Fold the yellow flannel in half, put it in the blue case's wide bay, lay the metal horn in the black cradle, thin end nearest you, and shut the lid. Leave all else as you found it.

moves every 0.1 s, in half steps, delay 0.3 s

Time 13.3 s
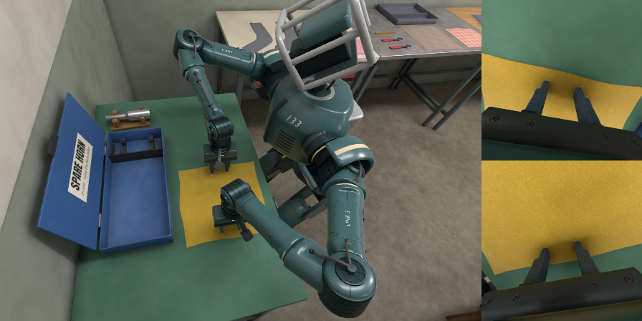C553 R498694382500600500402500479043e467612446 L509694326500600499402499478044e556617273

L498506499500500500494
R496506498500500500494 L498504499
L498504499500500500494
R498504499500500500494
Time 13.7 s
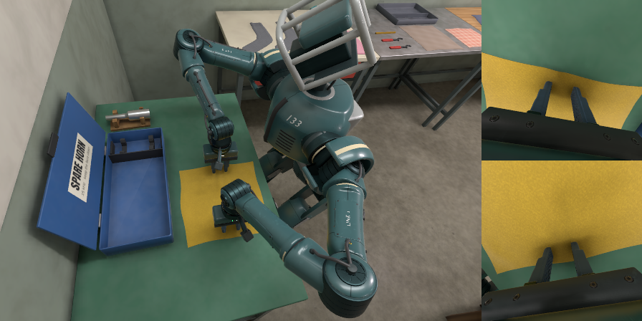C553 R498694382501600500402501479033e467613446 L509694326500600500402500478031e556617272

L500506500500500500494
R500506500499500502494
L500506500501500498494
R497504501500500500494
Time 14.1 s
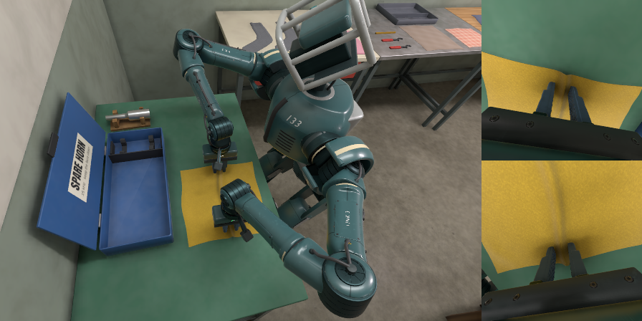C553 R498694382501600500402501479022e467613446 L508694326500600500402500479021e556617272

L500504500500500500495
R498506499500500500497
L501506498500500500497
R498506499500500500497
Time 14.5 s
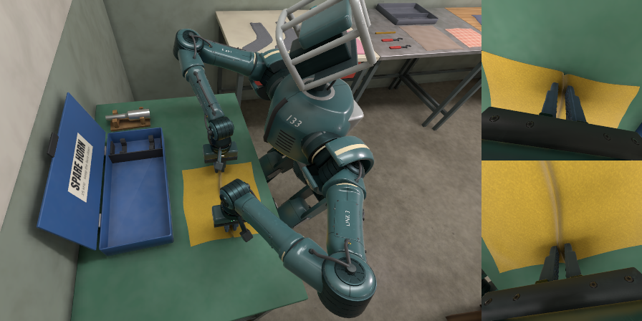C553 R498694382500600500402500479011e467613446 L508694326500600500402500479010e555617273

L500506500501500498497
R499504502500500500497
hold
R500506500
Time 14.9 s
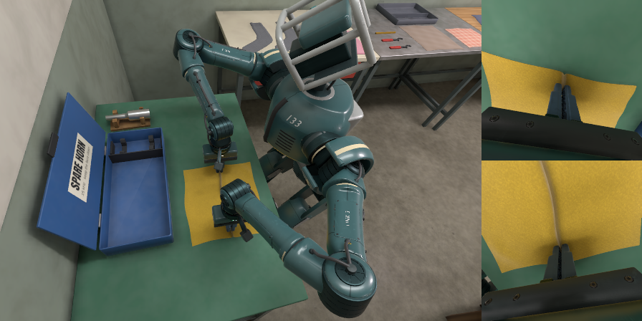C553 R498694382500600500402500479002e467613446 L508694326500600500402500479002e556617273

R500506500502500501504
L503506499500500500504
hold
hold
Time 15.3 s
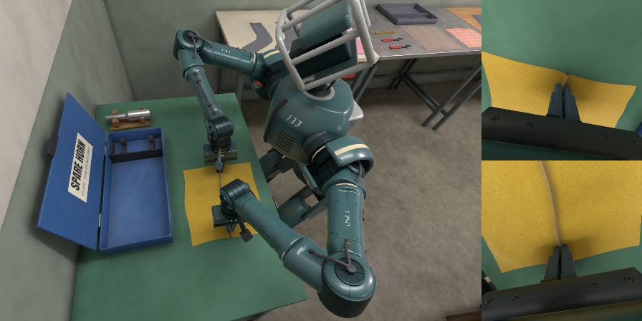C553 R498694382500600500402500479002e467613446 L508694326500600500402500479002e555617273

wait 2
R500494500 L500494500
R500480500 L500478500
R498460499 L498456499
R497440501 L498438499
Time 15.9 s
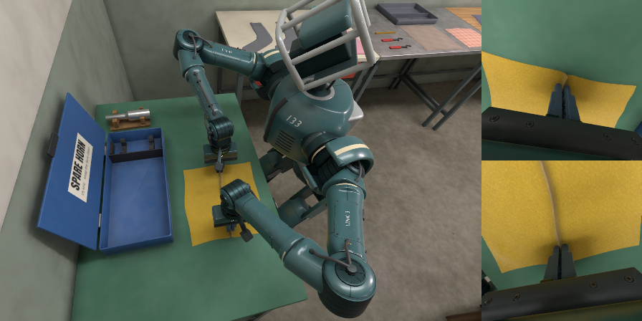C553 R498694382500600501402500479002e467613445 L508693326500600500402500478002e556617272

R496424500 L496424498
R494416499e515458520 L494414499
R489412500500500500500e516458523 L488410501
R481410502e516466523 L479412502
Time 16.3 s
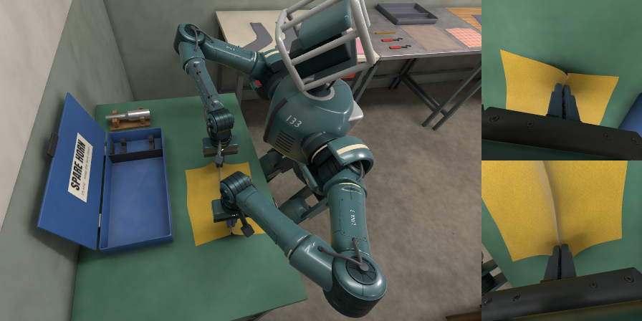C553 R497681382500600500402500479002e469607449 L508680326500600500402500479002e559613273

R464422506499500502500e512476527 L467424505499500502500
R446440508500498504500e509484528 L452440509498498505500
R427456511499498506500 L432456513499498508500
R415466514499498508500 L423468515499498508500e449472534
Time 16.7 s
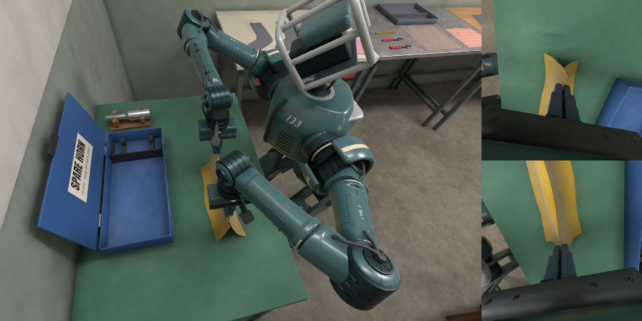C553 R492662383499600500402499479002e472599454 L504661327499600500402499479002e558606275

R409472516498498510500 L417474517499498508500e448474538
R412476515498498510500 L420476516499498508500e450480537
R425480514499498508500 L432480515499498508500
R442486511499498506500 L447484511499498508500
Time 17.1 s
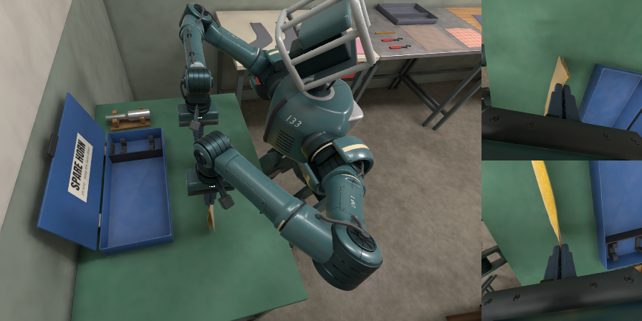C553 R477655385495600499403495477002e472599459 L490654330495600499403495477002e551601280

R469492506 L472492505
L493498501
hold
hold
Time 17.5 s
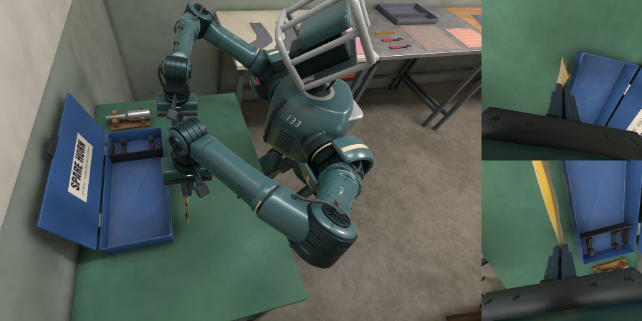C553 R463651388491600498403490476002e472600464 L476650332490599498403490476002e541598288

R500500500
hold
hold
hold
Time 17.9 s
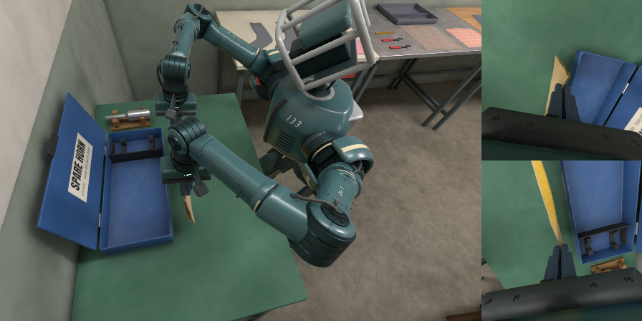C553 R462651388490599498403490476002e472600464 L476650333489599498404489476002e541598288

hold
hold
hold
hold
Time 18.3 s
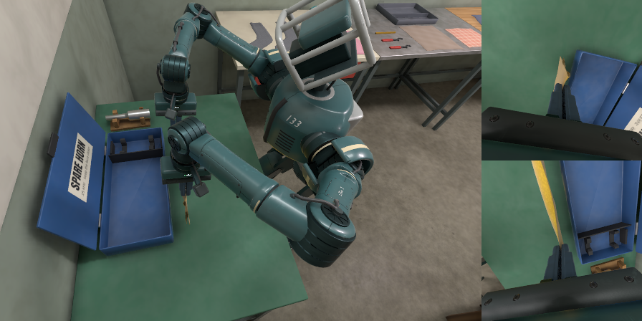C553 R462650388490599498403490476002e472600464 L476650332490599498404489476002e541598288

hold
hold
R477508492501500503500 L477508492499500502500
R452514485500500504500 L452516485498500504500
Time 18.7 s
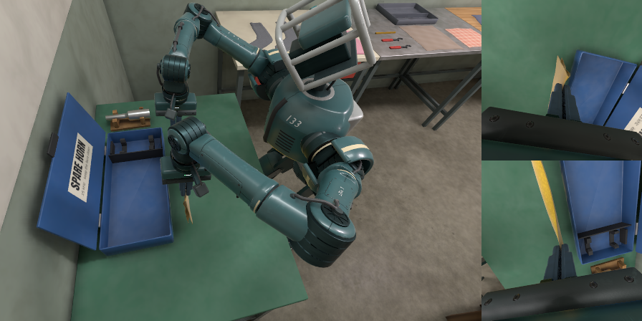C553 R462650388490599498403490476002e472600464 L476650332490599498404489476002e541598288

R431522478498500505500e491512476 L430526479498500504500
R421526475497500507500e490516474 L420530477498500505500
R419534476499500508500e487524470 L420538477499500508500
R422544478499500508500e487528470 L425548477499500508500
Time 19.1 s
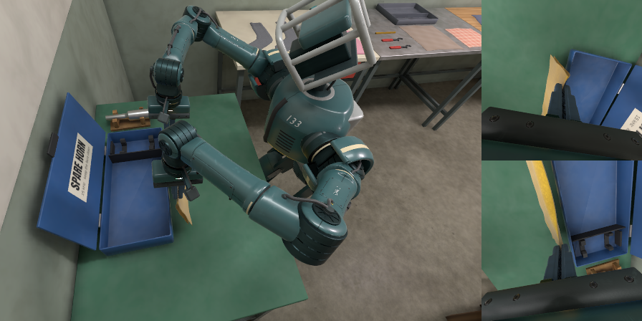C553 R456653385488599498404488476002e471602462 L469652330488599497404488476002e538599289

R431554482499500508500e487530475 L432556480499500508500
R437558484499500508500e488532477 L437560484498500510500
R441562484497500507500e488534477 L440562486498500510500
R443562485497500507500 L442562487
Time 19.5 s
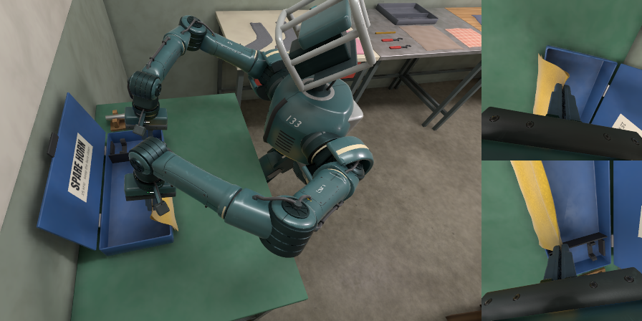C553 R439661380484599496404483476002e469607455 L453661325484599496404484476002e529604293

R447562487499500506500 L446562489498500505500
R449562488499500506500 L449562488
R450558488 L450558488500500504500
R454554490 L456554491500500504500
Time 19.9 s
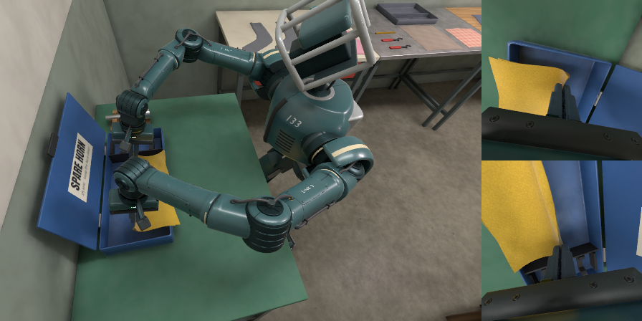C553 R424676377479598495405478476002e466616448 L438676322479598494405478476002e519615299

R462548492499500502500 L462546492
R471538491499500502522 L470538493499500502522
R485520495 L484520497
R495506498499500502500
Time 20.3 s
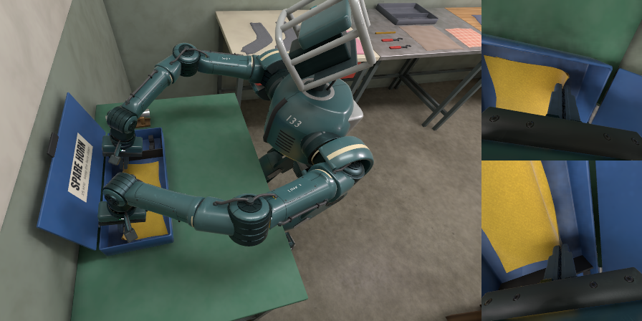C553 R416687374477597495406477477002e465623443 L430687319477597494406477476002e514622303

hold
hold
hold
hold
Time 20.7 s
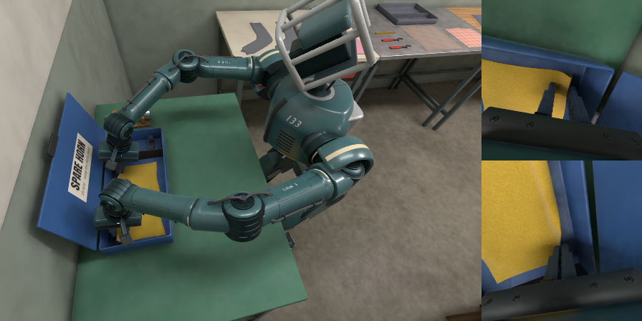C553 R413691373476597494406476477009e465627440 L427691319477597494406476476024e512626307

hold
hold
hold
hold
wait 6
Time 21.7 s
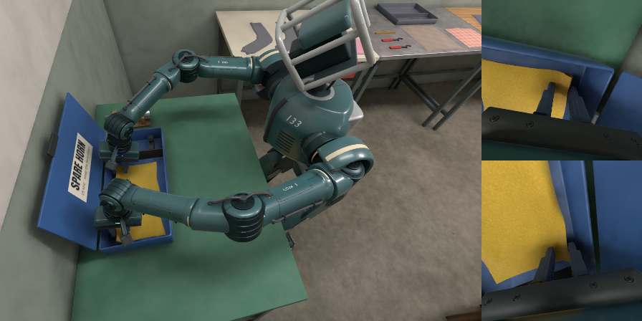C553 R413691373476597494406476477024e465627440 L427691319477597494406476476024e512626307

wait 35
R508476501e501482507 L506478501
R515450505e502464514 L514452502
R518432515500494500500e503458528 L528430502
R518432523503488499505 L541426501501500498504
R511444543505474498500 L560430494500500496500
R508462561508462497510 L576442486501500494507
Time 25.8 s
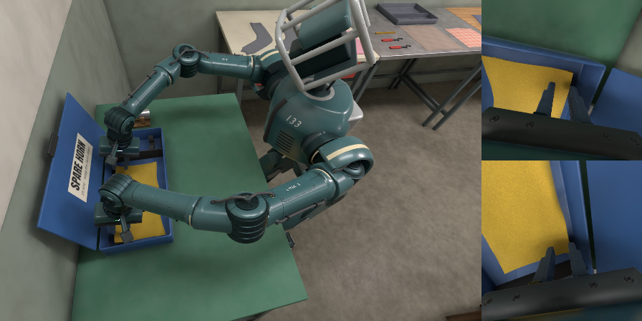C553 R415682375476597494406475475024e465621443 L430682319476597494406476476024e515620303

R499480581508450497500 L591452480502500490500e563458448
R493494593511440496507 L601458476503500488506
R489498601512436497500e508504578 L608462474503500488500
R489500602512434497506e513504574 L611462473503500488505
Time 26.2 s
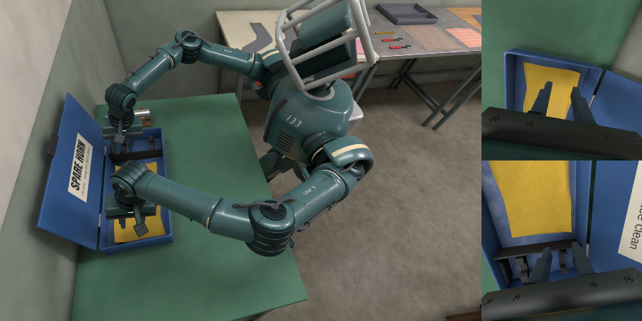C553 R417673385479597493414478454036e465617452 L443670317479598495405478476034e523613296

R491498601512434497500e515506568 L611462473503500488500
R490500599512434497506e515508559 L606464474503500488506
R488500594513436495500e515506549 L606464474503500488500
R487504591513436495506 L606464474503500488506
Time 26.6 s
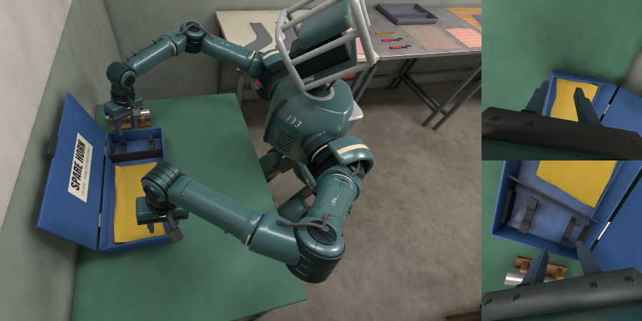C553 R415672407485599492445485418049e467618470 L467661312487599497404486476045e540606284

R485506581511436496500 L604464475503500488500
R484508574511438496503 L601464476502500490503
R484508559510448498500 L587470478500500489500
R488506541507462499500 L565478483
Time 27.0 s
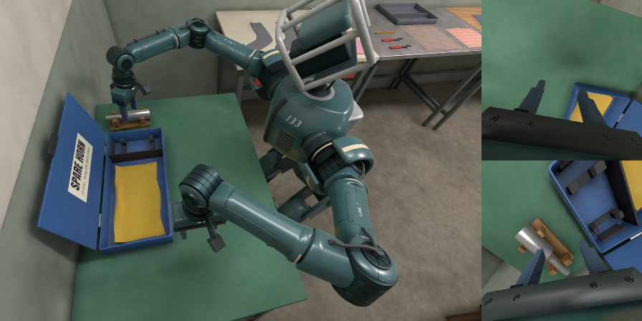C553 R412673429492600495496495400061e471620483 L492652306495600499403495476057e562606274

R492504523504478500500 L535488492501500494500
hold
hold
hold
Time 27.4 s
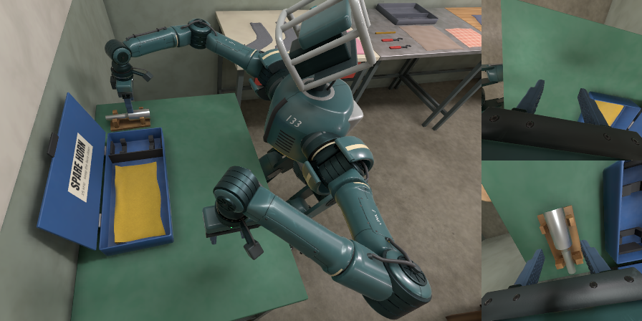C553 R409674439495600498525499403064e472622485 L506647302499600499403498476060e572609272

R502516496
R504532495
R503546497e499510502
R503550497 Le504494502
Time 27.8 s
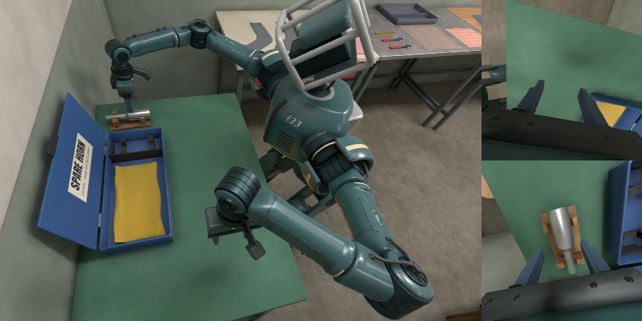C553 R409674439494600498526500404064e472622486 L507647302500600500403500476060e573609271

R502546496
R500538500
R500526500 L500500500
R500516500
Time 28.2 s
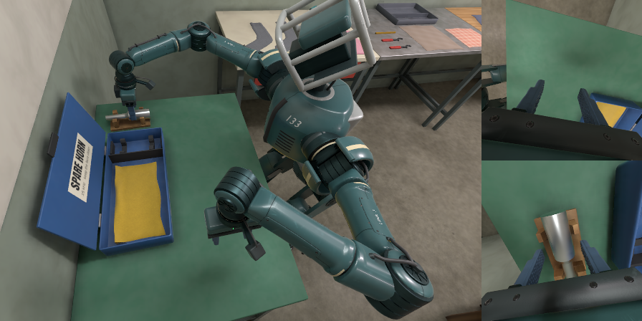C553 R410685438494600498526500404064e471625486 L507647302500600500403500476060e573608272

R500508500
hold
hold
R500500500500500500460
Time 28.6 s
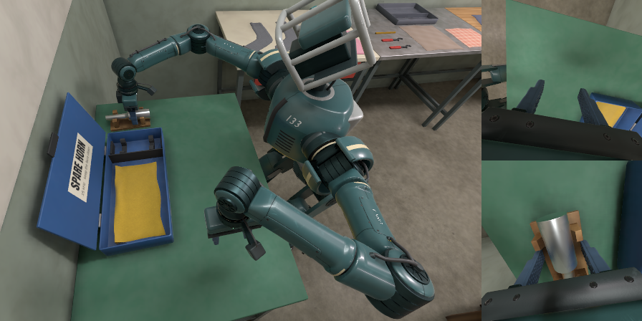C553 R410690438494600498526500404064e471627486 L507647302500600500403500476060e573608272

R500500500501500498460
R500500500501500498460
R500500500500500500460
R500500500499500502460
R500500500500500500490
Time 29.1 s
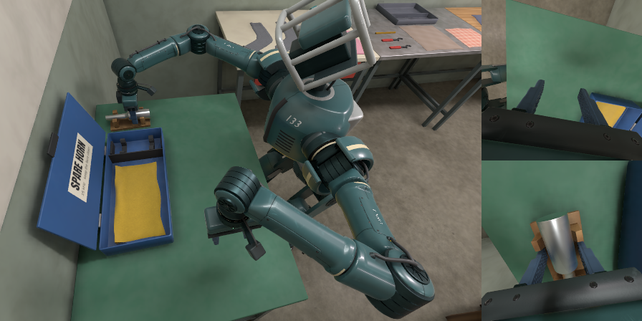C553 R410690438495600499526500404049e471627486 L507647302500600500403500476060e573608272

R500500500500500500490
R500500500500500500490
hold
hold
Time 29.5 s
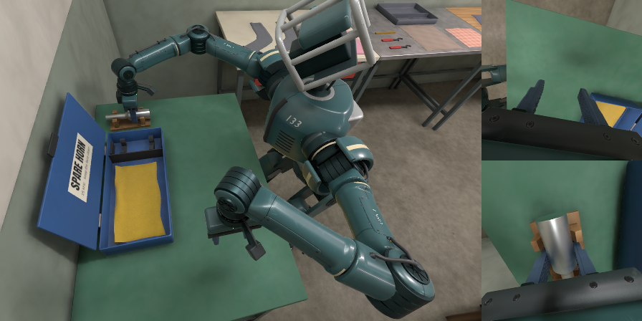C553 R410690438495600498526500404039e471627486 L507647302500600500403500476060e573608272

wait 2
R500482500500502500500
R500462500500504500500
R501446494499514502500
R503444488499526502500
R507452479500544500500
R512464475500560500500e498478486
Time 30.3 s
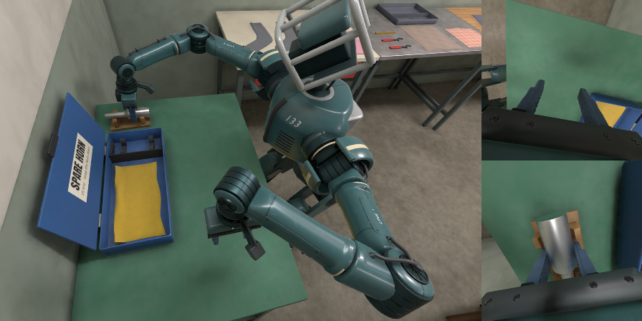C553 R410685438495600499524500403039e471625486 L507647302500600500403500476060e573608272

R518478475500570500500e496478485
R521486474498574499500e497484488
R517494473498576499500e493490481
R510496469500576500500e492492474
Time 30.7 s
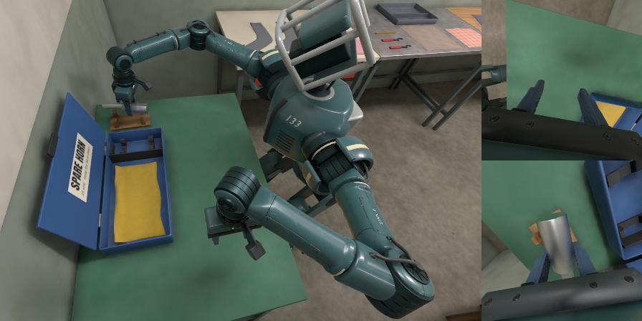C553 R412676434494600501487500401039e471621483 L507647302500600500403500476060e573608272

R500498467500576500500e489494466
R496498465498578499500e487494461
R498498466498578499500e490494465
R501498468500576500500e493496468
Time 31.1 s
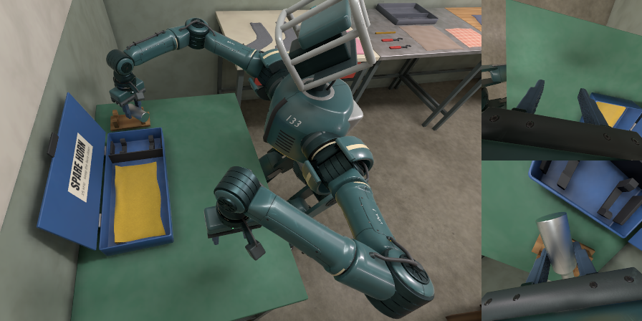C553 R415675427496600504435500424039e469619478 L507647302500600500403500476060e573608272

R506498468500576500500e494498471
R508498468500576500500e496496474
R510496469499576502500e496494476
R510496469499578502500e495494473
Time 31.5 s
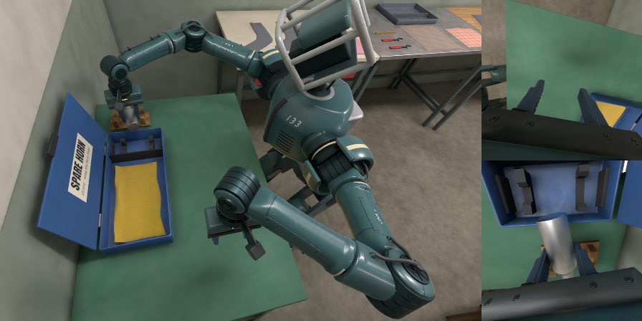C553 R414675420499600505404500473039e467618470 L507647302500600500403500476060e573608272

R508498468498576499500e496496474
R508498468498578499500e496496474
R510500469500578500500e497496477
R510500469500576500500e497496477
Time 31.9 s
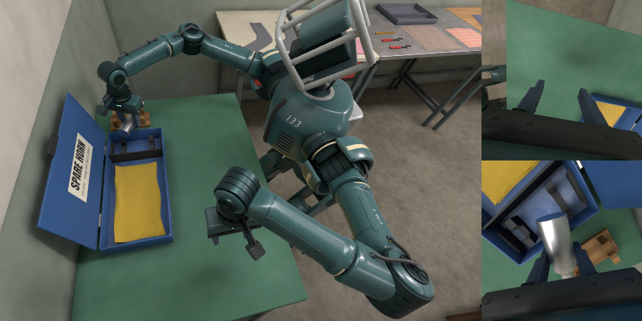C553 R416675413501600505405499531039e466617465 L507647302500600500403500476060e573608272

R508502468498574499500e497498477
R507506470498572499500e498500479
R507508475500562500500e499502484
R505506480500546500500e500500489
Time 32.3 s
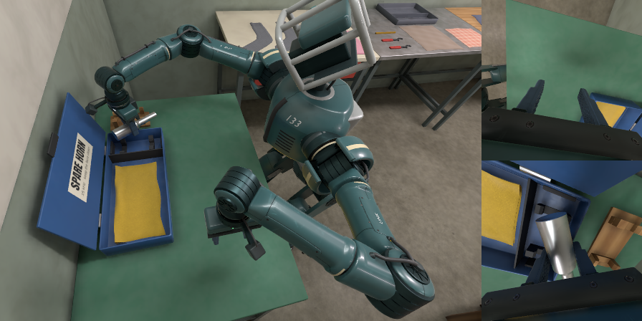C553 R418676407504600504432500573039e466617461 L507647302500600500403500476060e573608272

R502502490499526502500
hold
hold
R493506497500500500500
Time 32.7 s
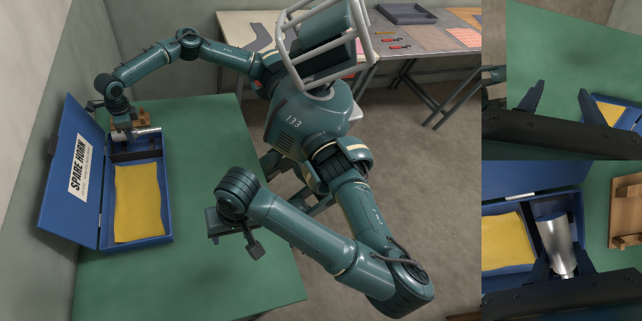C553 R419678402506600502472500596039e466617457 L507647302500600500403500476060e573608272

R486516492500502500500
R486526492
R489530495500502500500
R495532498
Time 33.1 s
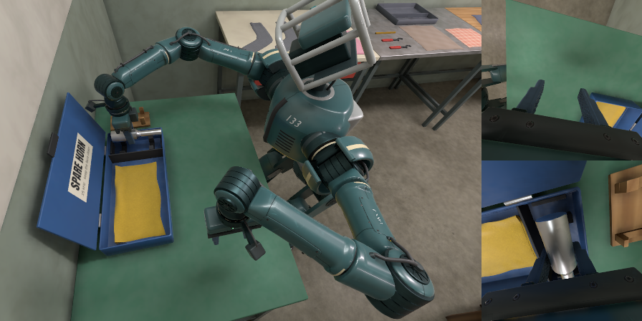C553 R419678401505600502476500597039e465617456 L507647302500600500403500476060e573608272

R499532497
R500526500
R500520500
R500514500
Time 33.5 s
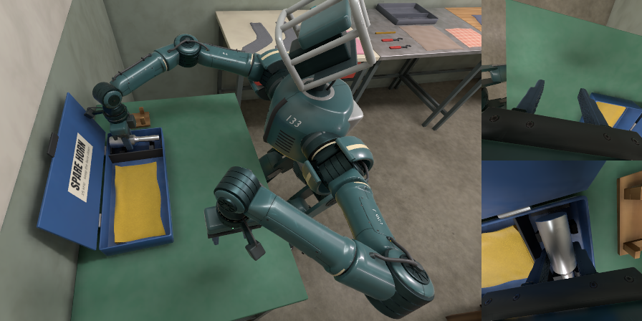C553 R416686400505600501477500597039e464623453 L507647302500600500403500476060e573608272

R500510500
hold
R500502500
hold
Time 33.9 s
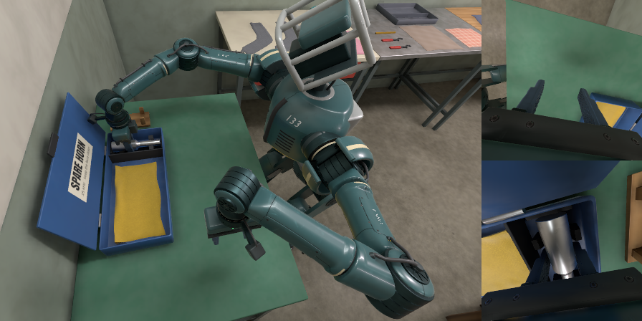C553 R416691400505600501477500597039e464625453 L507647302500600500403500476060e573608272

hold
R500498500500500500500
hold
hold
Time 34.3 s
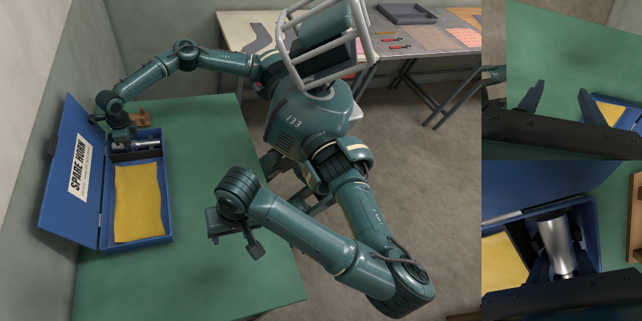C553 R416691400506600502477500597039e464625453 L507647302500600500403500476060e573608272

hold
R500500500499500502510
R500500500499500502509
R500500500500500500500
hold
